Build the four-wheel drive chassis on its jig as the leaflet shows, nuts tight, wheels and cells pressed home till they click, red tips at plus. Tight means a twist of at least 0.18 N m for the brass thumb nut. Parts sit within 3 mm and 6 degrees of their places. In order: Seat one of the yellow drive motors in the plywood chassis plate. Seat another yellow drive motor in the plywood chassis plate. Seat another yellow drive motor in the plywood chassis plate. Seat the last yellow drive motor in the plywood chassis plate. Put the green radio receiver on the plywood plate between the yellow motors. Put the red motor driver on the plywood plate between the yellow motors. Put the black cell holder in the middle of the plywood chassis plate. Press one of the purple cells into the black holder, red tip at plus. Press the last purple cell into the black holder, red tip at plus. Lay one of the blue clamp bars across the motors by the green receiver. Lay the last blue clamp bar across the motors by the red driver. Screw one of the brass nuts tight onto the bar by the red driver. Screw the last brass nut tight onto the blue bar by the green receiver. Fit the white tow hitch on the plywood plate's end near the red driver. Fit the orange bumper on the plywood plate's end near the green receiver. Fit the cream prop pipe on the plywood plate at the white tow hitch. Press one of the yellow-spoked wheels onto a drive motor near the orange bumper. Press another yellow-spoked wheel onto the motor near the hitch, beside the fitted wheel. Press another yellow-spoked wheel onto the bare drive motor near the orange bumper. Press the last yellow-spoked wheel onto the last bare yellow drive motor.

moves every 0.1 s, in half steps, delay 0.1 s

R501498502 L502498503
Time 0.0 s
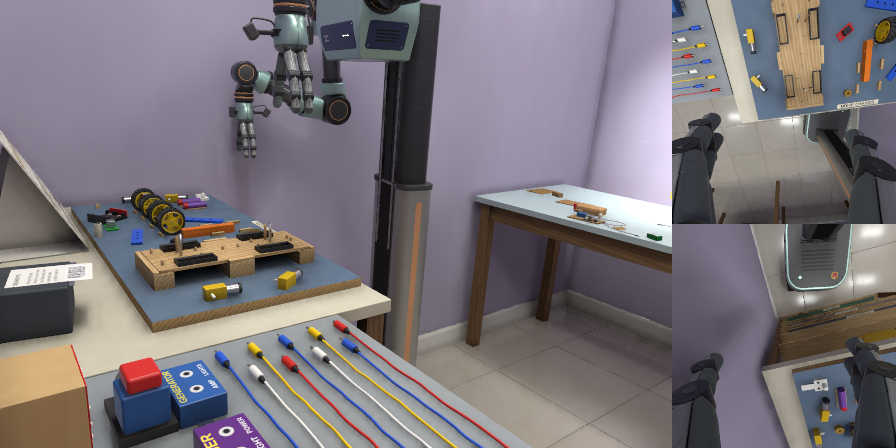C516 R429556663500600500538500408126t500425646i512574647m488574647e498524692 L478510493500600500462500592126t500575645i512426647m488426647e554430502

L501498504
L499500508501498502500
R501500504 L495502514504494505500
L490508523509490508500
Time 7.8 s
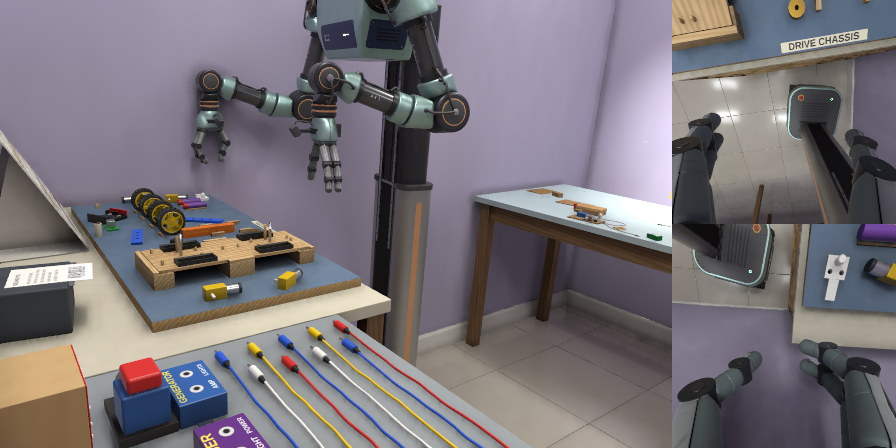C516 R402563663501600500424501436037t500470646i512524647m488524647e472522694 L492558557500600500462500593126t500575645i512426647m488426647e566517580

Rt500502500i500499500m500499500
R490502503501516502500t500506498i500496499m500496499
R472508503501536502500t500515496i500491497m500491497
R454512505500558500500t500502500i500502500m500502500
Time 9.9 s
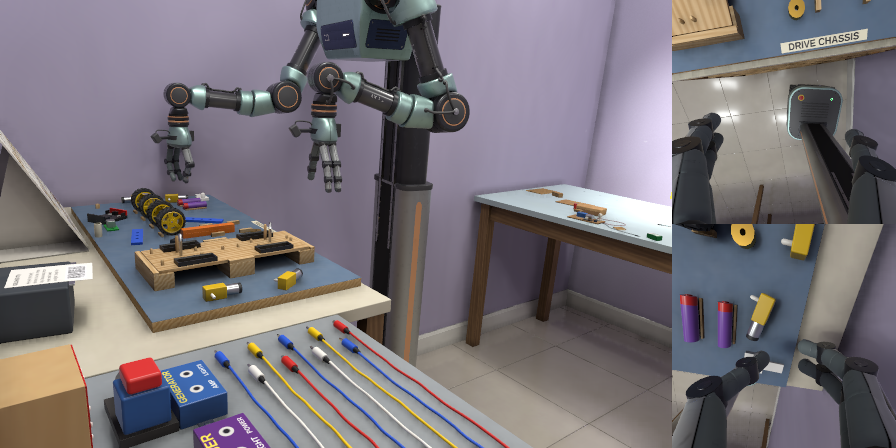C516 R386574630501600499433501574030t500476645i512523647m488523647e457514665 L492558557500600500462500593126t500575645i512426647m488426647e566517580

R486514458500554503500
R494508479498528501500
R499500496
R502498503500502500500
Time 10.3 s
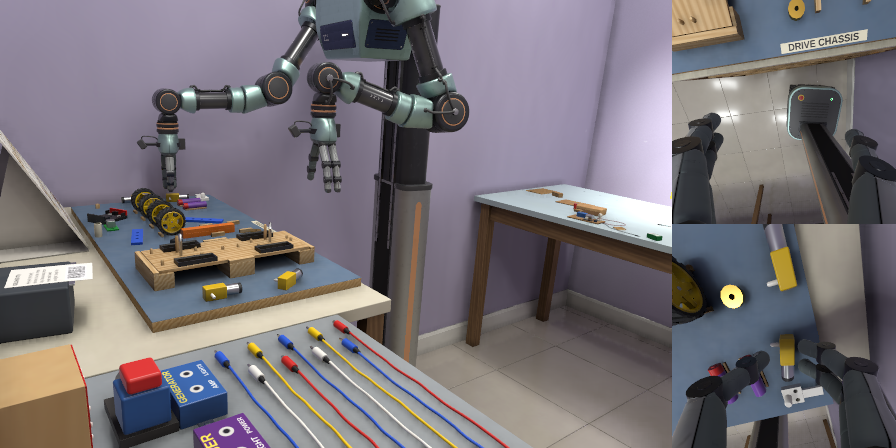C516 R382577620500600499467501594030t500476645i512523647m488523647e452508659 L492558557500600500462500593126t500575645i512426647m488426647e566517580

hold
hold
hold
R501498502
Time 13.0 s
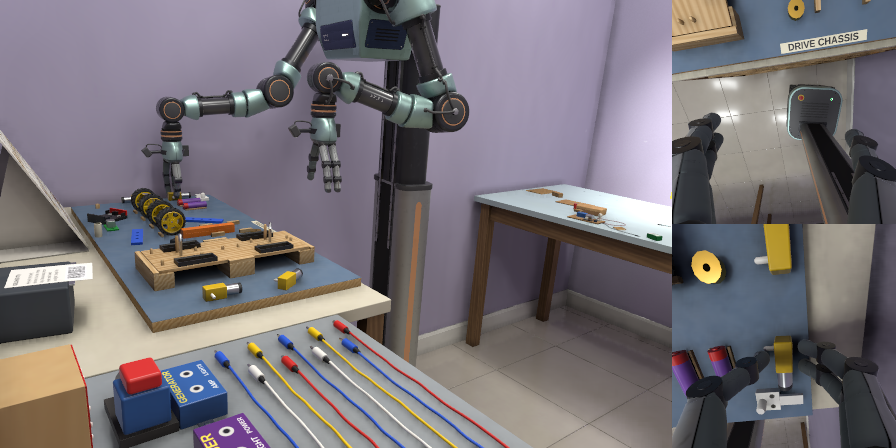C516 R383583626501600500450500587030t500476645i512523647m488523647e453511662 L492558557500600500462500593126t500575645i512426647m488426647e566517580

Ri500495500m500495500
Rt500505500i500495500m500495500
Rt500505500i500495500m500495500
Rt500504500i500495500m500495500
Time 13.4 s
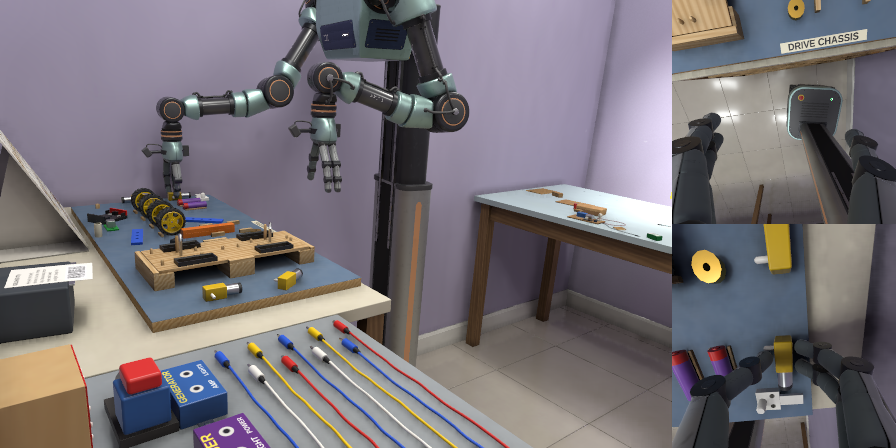C516 R383583626501600500450500587021t500480645i512519647m488519647e453511662 L492558557500600500462500593126t500575645i512426647m488426647e566517580

Rt500505500i500495500m500495500
Rt500502499i500498499m500498499
Rt500508497i500494498m500494498
Rt500513494i500490496m500490496
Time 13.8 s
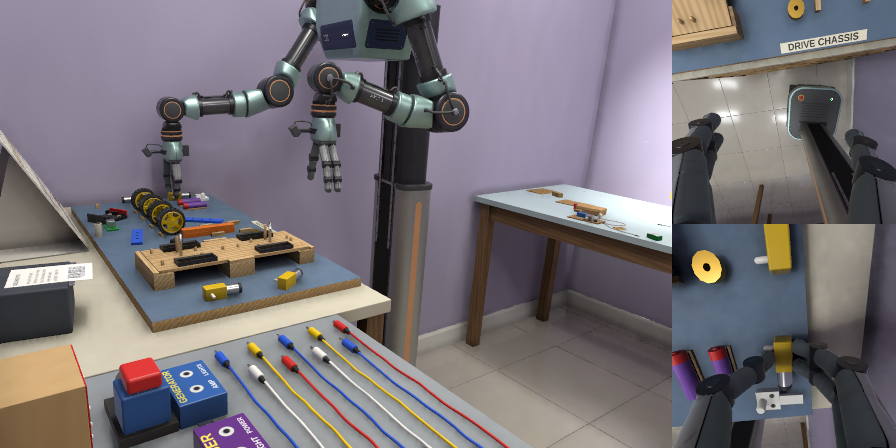C516 R383583626501600500450500587016t500483646i512516647m488516647e453511662 L492558557500600500462500593126t500575645i512426647m488426647e566517580

Rt500515493i500489495m500489495
R503494500t500515494i500488495m500488495
R503478500
R501456502
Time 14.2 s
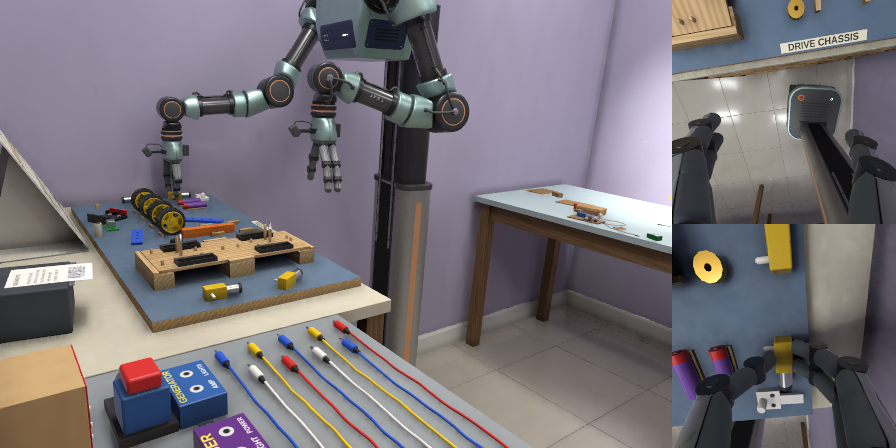C516 R383582626501600500450500587014t500484645i512515646m488515646e453511662 L492558557500600500462500593126t500575645i512426647m488426647e566517580

R501430502
R501412502
R501416502
R501432502
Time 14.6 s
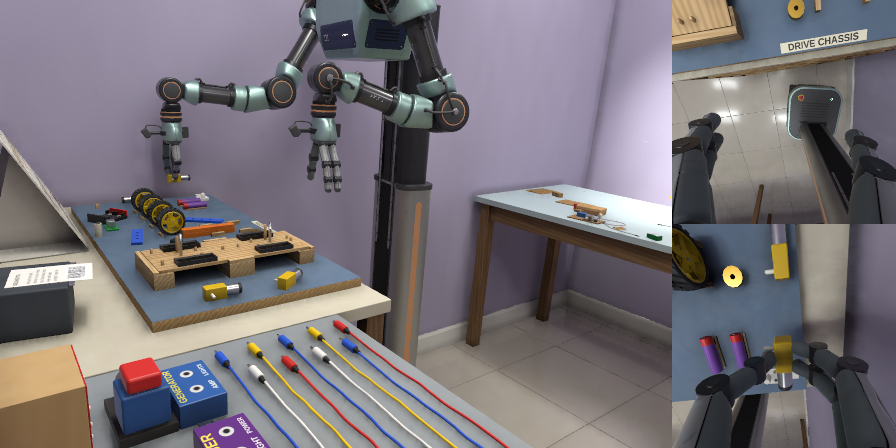C516 R383568626500600500450500587014t500484645i512515646m488515646e455511662 L492558557500600500462500593126t500575645i512426647m488426647e566517580

R501460502
R500484500
hold
hold
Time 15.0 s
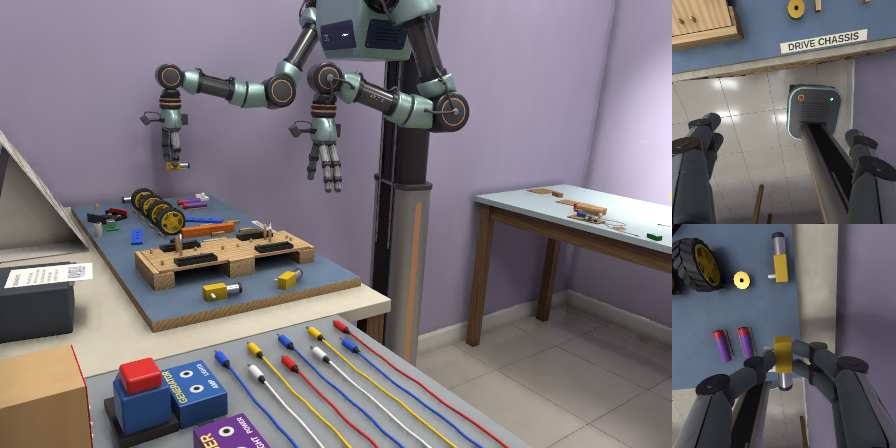C516 R383561626500600500450500587014t500484645i512515646m488515646e454511661 L492558557500600500462500593126t500575645i512426647m488426647e566517580

B500500501
B500503506
B501508514
R504498499 B501513525
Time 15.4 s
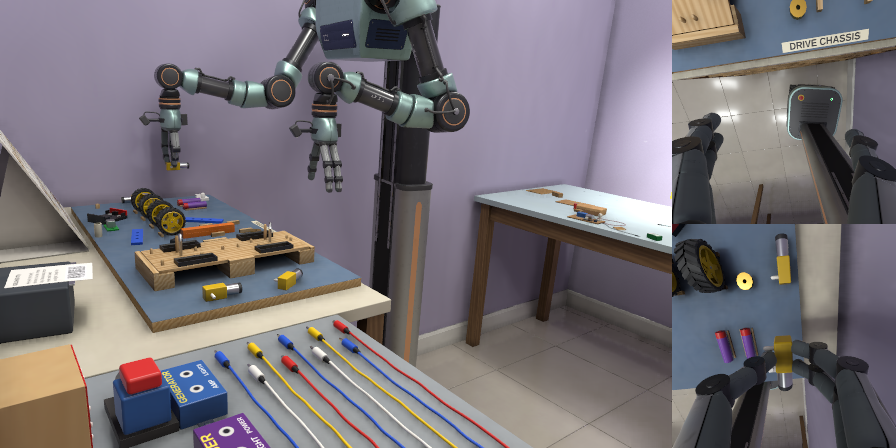C516 R383561624501600500449500586014t500484645i512515646m488515646e454511660 L493557556500600500461500592126t500575645i512426647m488426647e567517580

R505498496501500502500 B501518536
B501524546
B502528553
R505496496 B502532561
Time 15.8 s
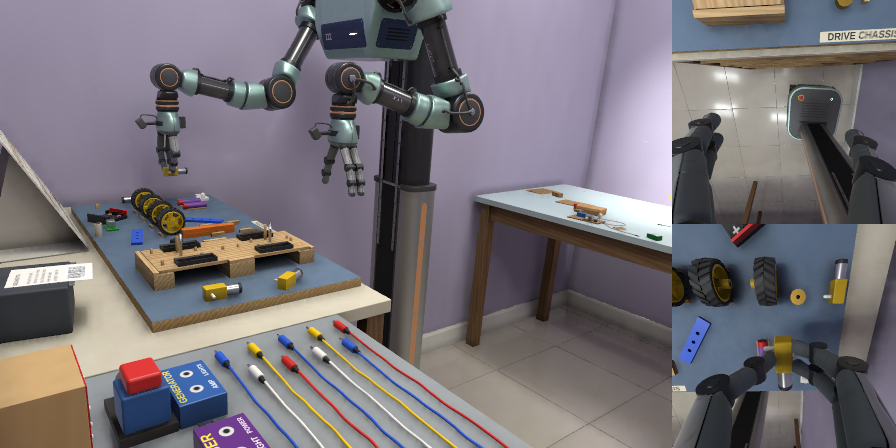C516 R389561601500600500440500580014t500484645i512515646m488515646e456511646 L506557545500600500451500587126t500575645i512426647m488426647e575517577

B502535569
B502538574
B502540578
B501541580
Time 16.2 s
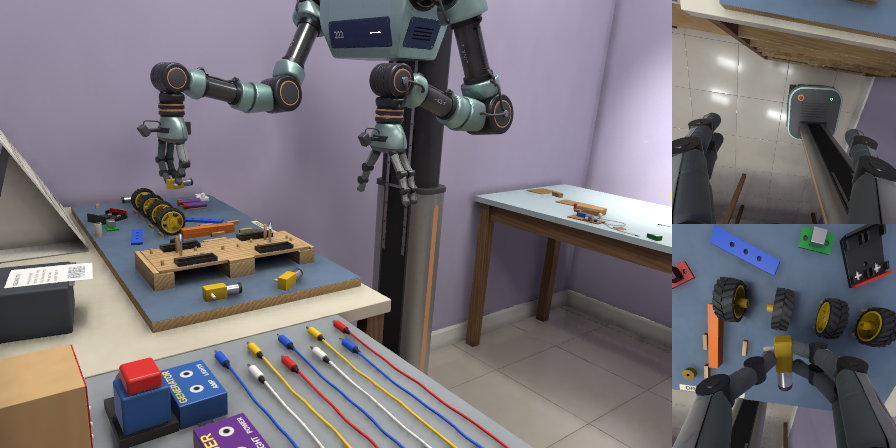C516 R406561558500600501425500566014t500484645i512515646m488515646e461511618 L531558528500600500434500575126t500575645i512426647m488426647e592517574

B501542582
B501543583
B502541579
B501539576
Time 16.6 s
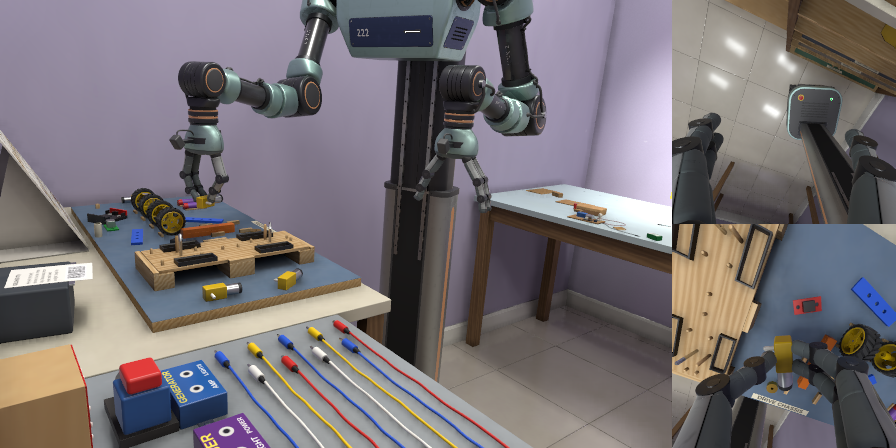C516 R436561515500600501411499546014t500484645i512515646m488515646e476511586 L565558516500600500418500557126t500575645i512426647m488426647e613517575

B501537573
B502533565
B502531561
B502527552
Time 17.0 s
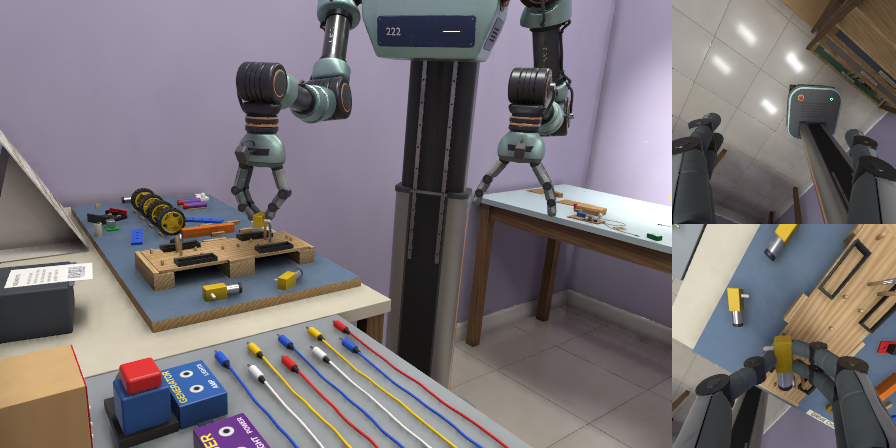C516 R470561485499600501404499527014t500484645i512515646m488515646e494511562 L596558512500600500408500539126t500575645i512426647m488426647e631517580

B501522543
B501517533
R496498505499500498500 B501511522
B501505511
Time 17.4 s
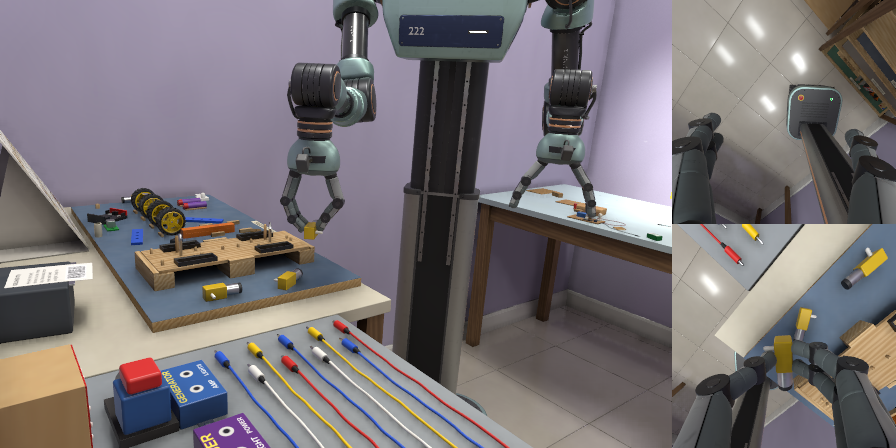C516 R492561471499600501401499515014t500484645i512515646m488515646e508511549 L614558513500600500404500528126t500575645i512426647m488426647e641517585

hold
R494500502
hold
hold
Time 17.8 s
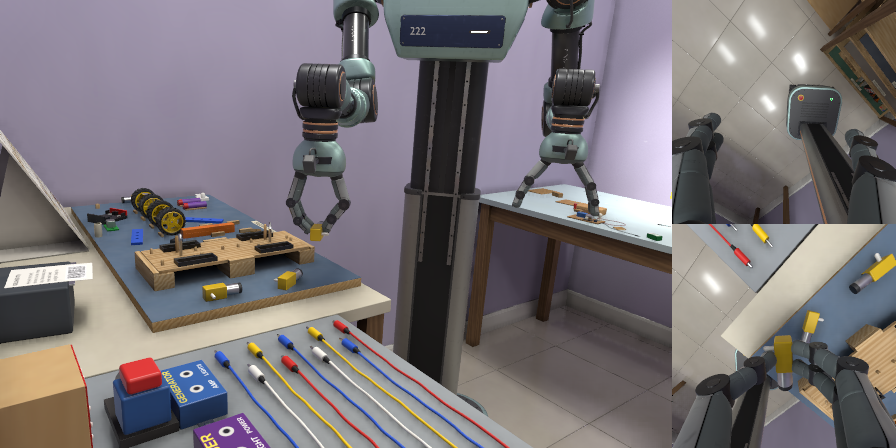C516 R492561470500600500401500514014t500484645i512515646m488515646e510511548 L614557514500600500404500527126t500575645i512426647m488426647e642517586

hold
R492498516500480500500
R480498533500456500500
R467498550500434500500
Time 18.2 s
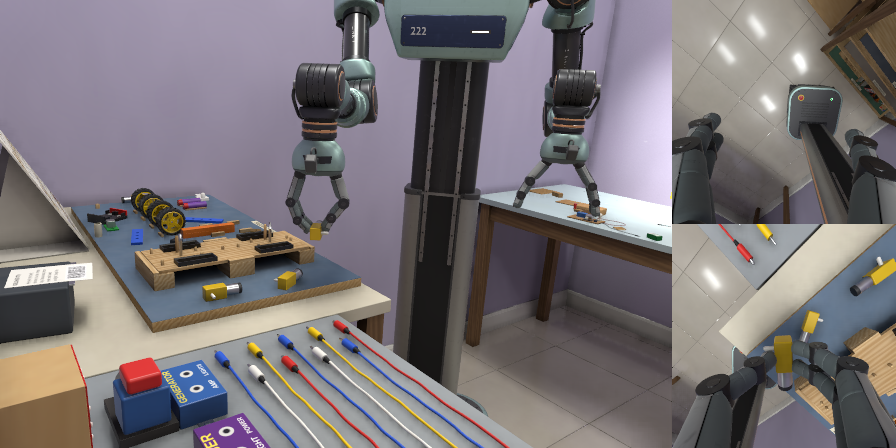C516 R492561472500600500400500504014t500484645i512515646m488515646e509511548 L615558513500600500404500527126t500575645i512426647m488426647e642517586

R460498557500420500500
R460498560500414500500
R460498560500412500500
R461498562502412499500
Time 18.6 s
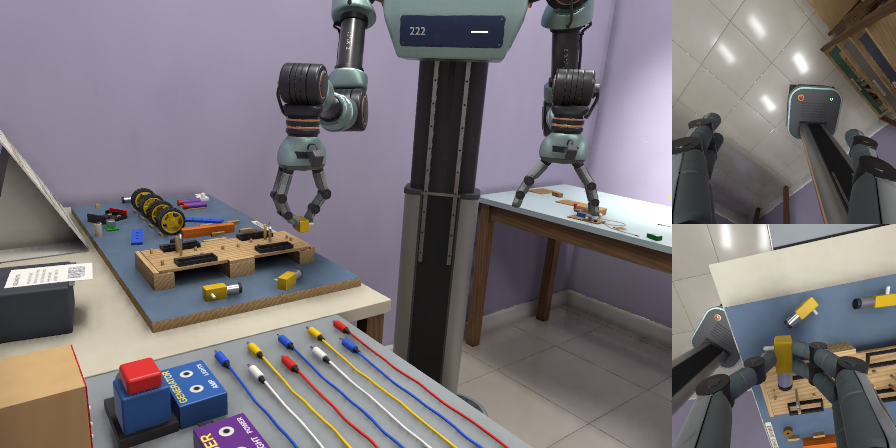C516 R484561484500600500414500449014t500484645i512515646m488515646e505516558 L614558514500600500404500527126t500575645i512426647m488426647e642517586

R460498560502412499500
R458498561500412500500
R458498561500412500500
R460498563500410500500
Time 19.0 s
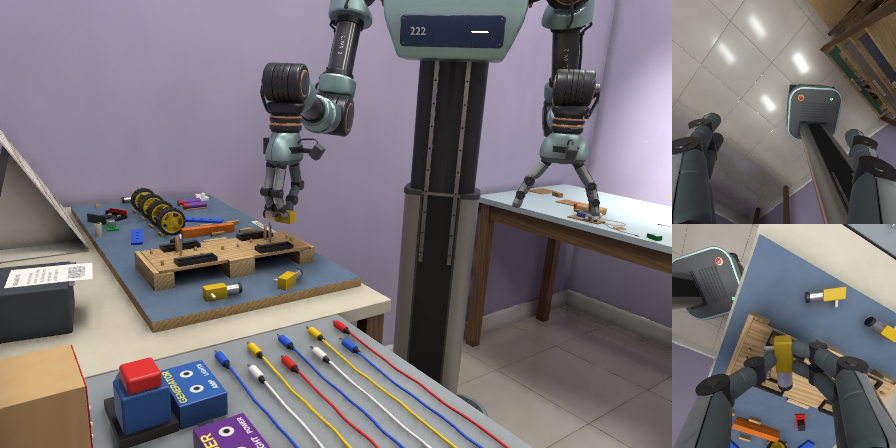C516 R475560496500600500461500408014t500484645i512515646m488515646e497520569 L614558513500600500404500527126t500575645i512426647m488426647e642517586

R461498562500410500500
R461498562500410500500
R462502559502414499500
R467516550502428499500
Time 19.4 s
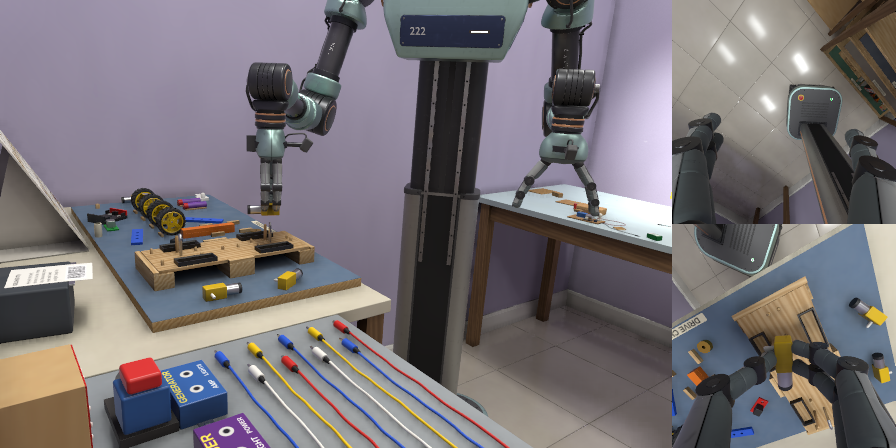C516 R467560508500600499525499403014t500484645i512515646m488515646e486520583 L614558514500600500404500527126t500575645i512426647m488426647e642517586

R478532537500446500500
R488540521500470500500
R496538508
R501524502
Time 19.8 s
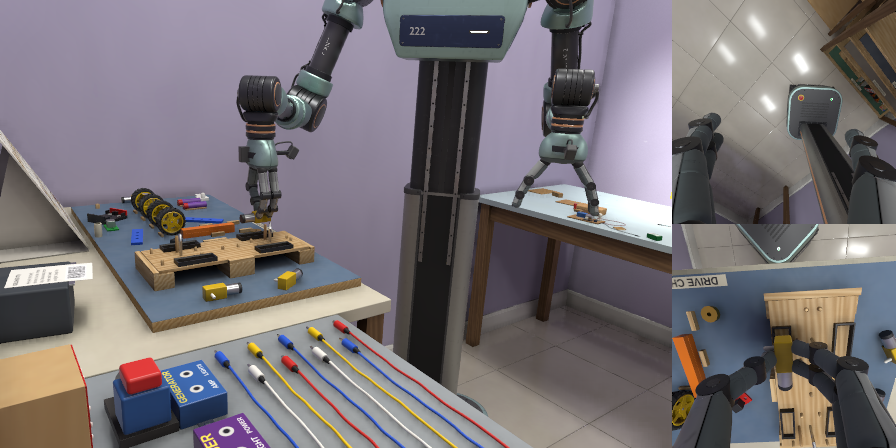C516 R462567515501600500555500417014t500484645i512515646m488515646e479518591 L614557514500600500404500527126t500575645i512426647m488426647e642517586

hold
hold
hold
R501510504498500501500
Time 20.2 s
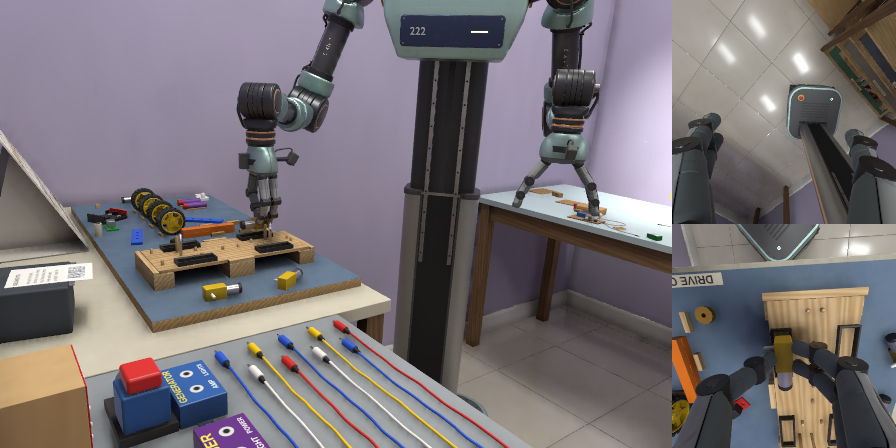C516 R462570515501600500555500417014t500484645i512515646m488515646e480519591 L614558513500600500404500527126t500575645i512426647m488426647e642517586

R499520506497500502500
R501522504
R501516502
R501510502
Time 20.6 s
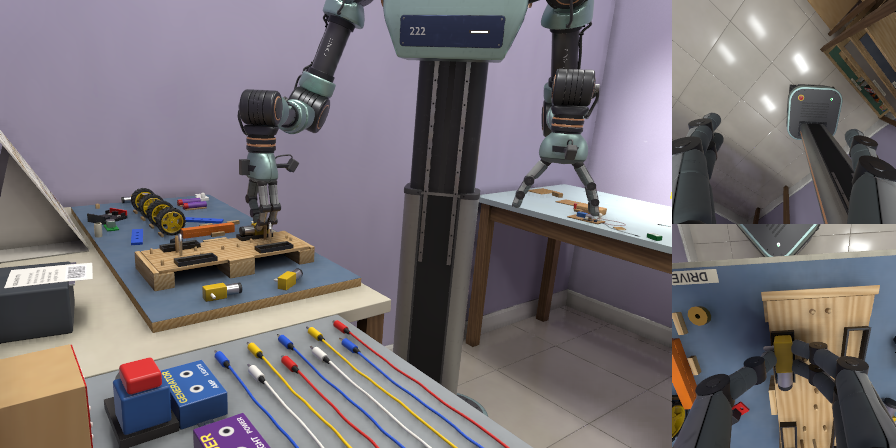C516 R462574515500600499555499417014t500484645i512515646m488515646e481519593 L614558514500600500404500527126t500575645i512426647m488426647e642517586

hold
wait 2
Rt500507497i500494498m500494498
Rt500499500i500499500m500499500
Rt500499500i500502500m500502500
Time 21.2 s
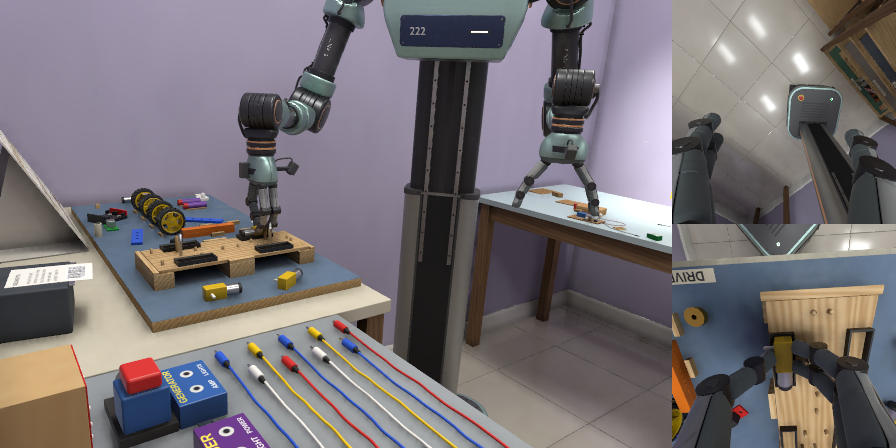C516 R462575515500600499555499417014t500484645i512515646m488515646e482519593 L614558514500600500404500527126t500575645i512426647m488426647e642517586

Rt500498500i500503500m500503500
Rt500498500i500504500m500504500
hold
hold
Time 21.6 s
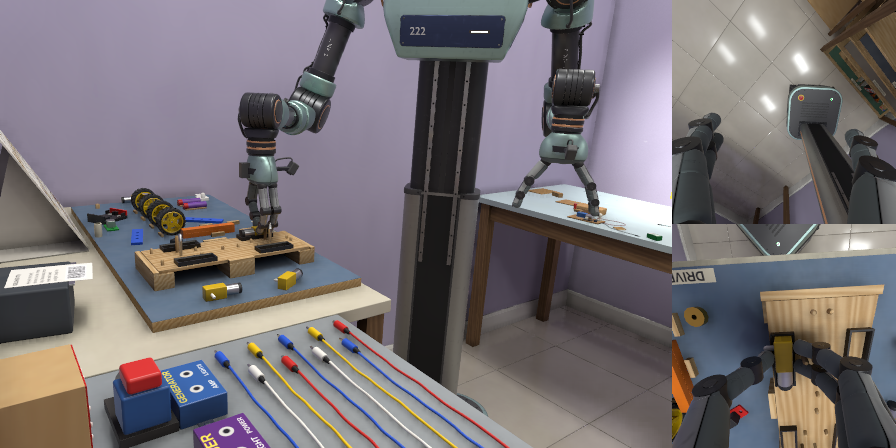C516 R462575515500600499555499417021t500481645i512519647m488518647e482519593 L614558513500600500404500527126t500575645i512426647m488426647e642517586

Rt500499500m500501500
R501488502t500499500i500501500m500501500
R501472502t500499500
R505454494500496500500t500499500
R510440480500492500500
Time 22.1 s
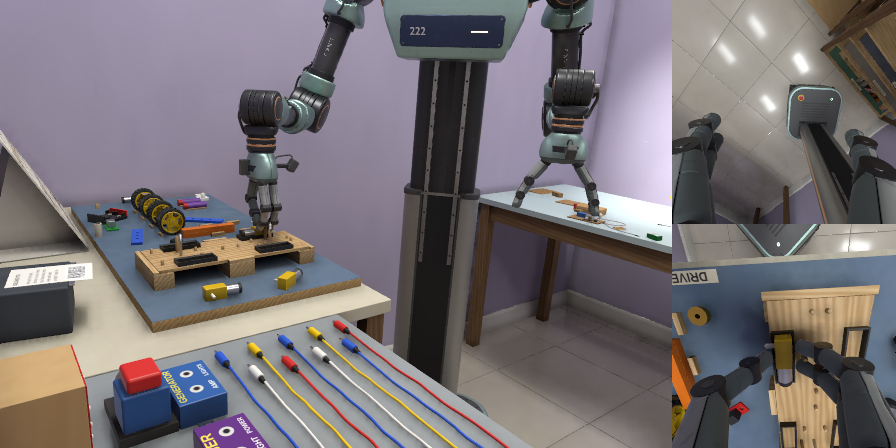C516 R462572515499600499555499417024t500479645i512520647m488520647e481519593 L614558513500600500404500527126t500575645i512426647m488426647e642517586

R520448453500482500500
R531472424500472500500
R538494407503466500500
R542502399503464500500
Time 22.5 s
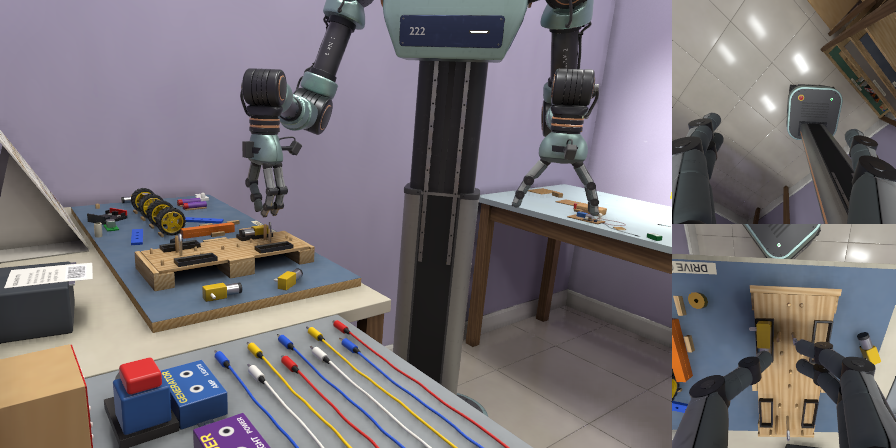C516 R465563506500600499565499424024t500479645i512520647m488520647e485520582 L614557514500600500404500527126t500575645i512426647m488426647e642517586

R542502399500462500500
R541502402498462501500
R538506404498464501500
R536512411500468500500
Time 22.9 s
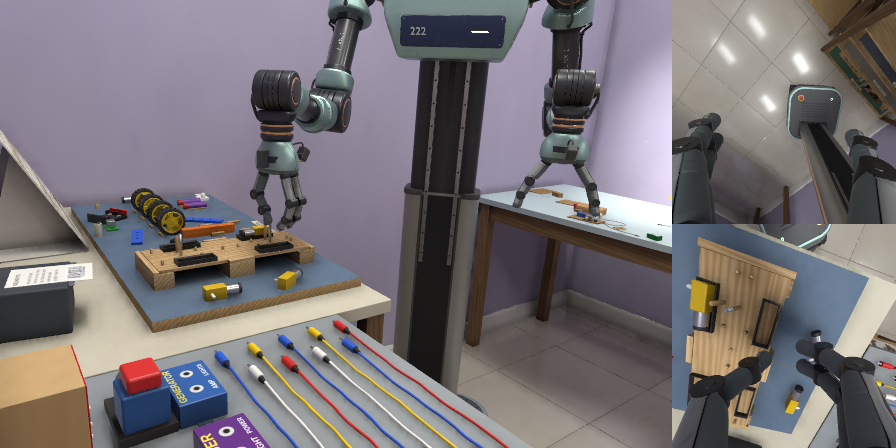C516 R474564484500600500583500445024t500479645i512520647m488520647e496516560 L614558513500600500404500527126t500575645i512426647m488426647e642517586

R528526431500474500500
R517542460498484501500
R506550485
R500546500
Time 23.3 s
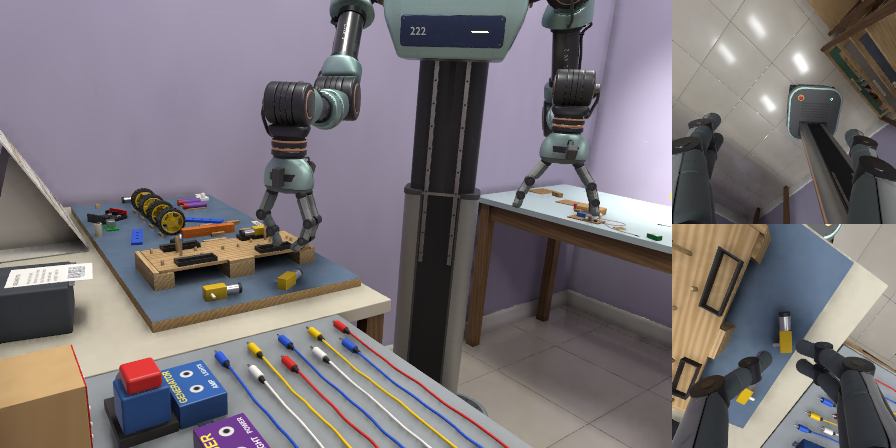C516 R480570469500600501592500461024t500479645i512520647m488520647e500509546 L615558513500600500404500527126t500575645i512426647m488426647e642517586

R498532504497500500500
R498516504
hold
hold
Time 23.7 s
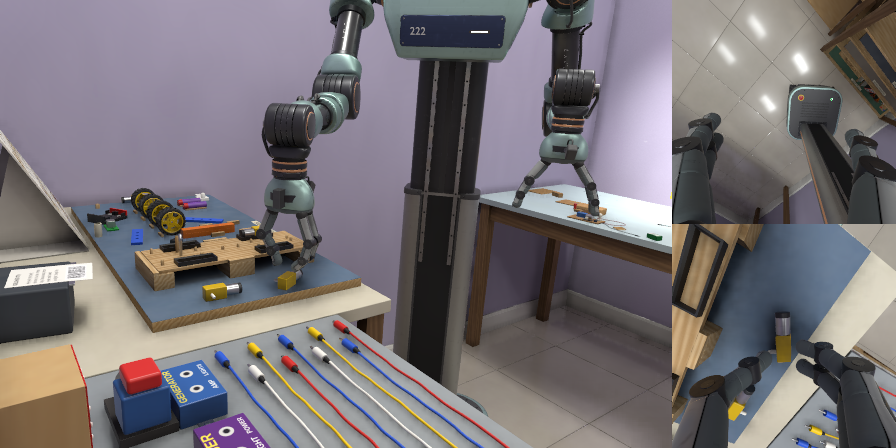C516 R480577469500600500592500462024t500479645i512520647m488520647e499509545 L614558514500600500404500527126t500575645i512426647m488426647e642517586

hold
R500512503t500497500i500503500m500503500
R498524501502502499500
R498526501i500502500m500502500
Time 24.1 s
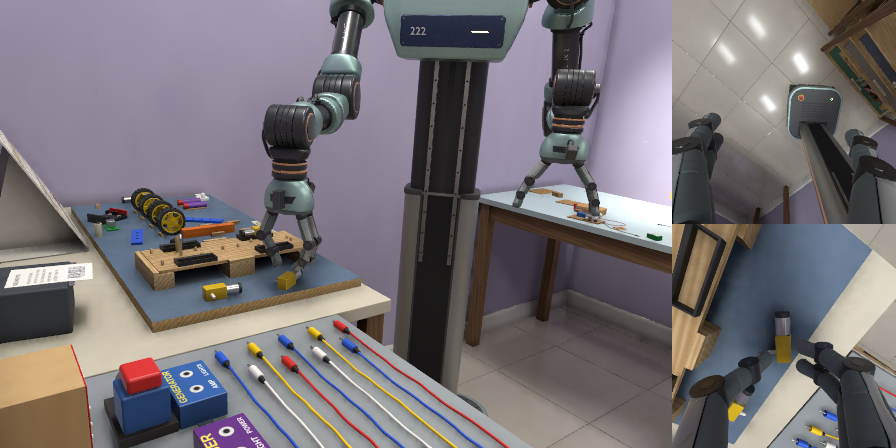C516 R480578468500600499592500462026t500478645i512521647m488521647e499509545 L615558513500600500404500527126t500575645i512426647m488426647e642517586

R500520500
R501512502
hold
hold
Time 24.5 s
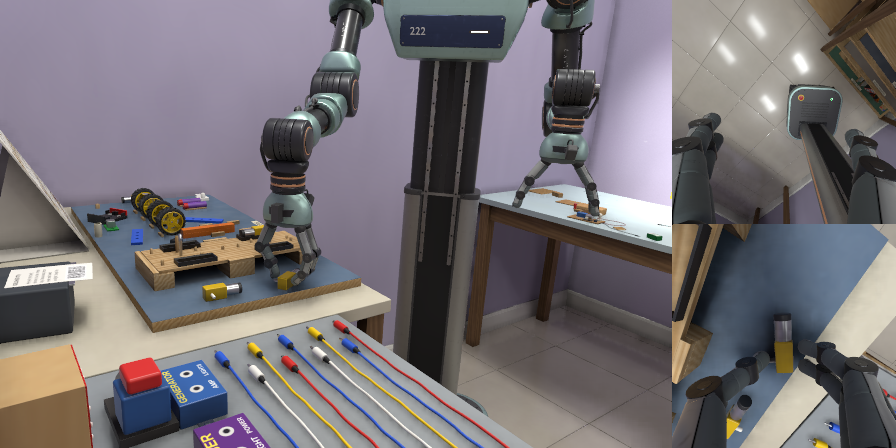C516 R480583468500600500592500461030t500476645i512523647m488523647e498507544 L614558513500600500404500527126t500575645i512426647m488426647e642517586

Rt500504500i500495500m500495500
hold
R500498503t500505500i500495500m500495500
Rt500504500i500495500m500494500
Rt500504500i500495500m500495500
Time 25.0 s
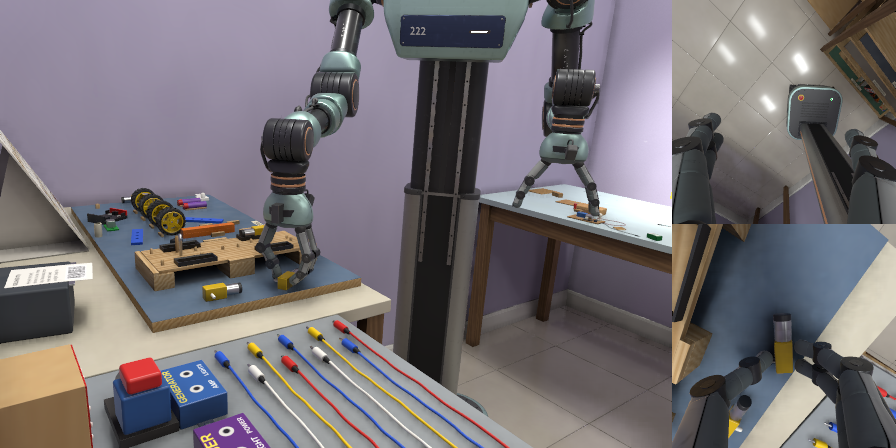C516 R480583468500600500592500461021t500480645i512518647m488518647e499508544 L614558514500600500404500527126t500575645i512426647m488426647e642517586

Rt500504500i500494500m500494500
Rt500501500i500499500m500498500
Rt500506498i500495498m500495498
Rt500512495i500491496m500491496
Rt500515493i500488495m500488495
R501494502
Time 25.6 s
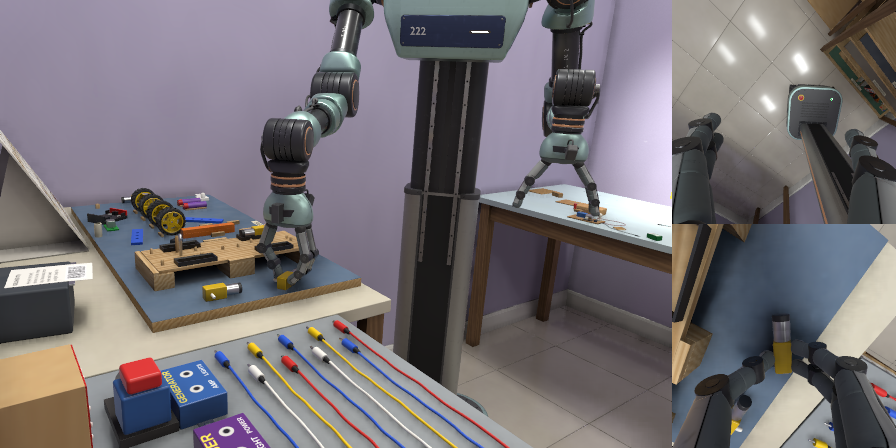C516 R480583468500600500592500461015t500483645i512514647m488514647e499508544 L614558513500600500404500527126t500575645i512426647m488426647e642517586

R501478502t500515494m500488495
R501458502
R501434502
R498420504
